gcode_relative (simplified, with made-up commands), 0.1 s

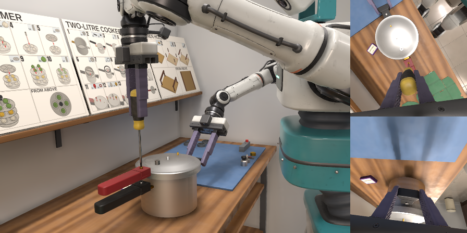R 392 -177 100, 24 66 -71, -94 34 0, 53. L 485 78 301, 0 0 -100, -81 59 0, 29. Base. Camera 194 789 412, 26 -95 -16, -97 -26 -3

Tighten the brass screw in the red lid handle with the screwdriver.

T1 G91 G1 X0.0 Y0.0 Z0.0 A0.0 B0.0 C0.0 S43.4
T2 G91 G1 X0.0 Y0.2 Z-1.3 A0.0 B0.0 C0.0 S0.2
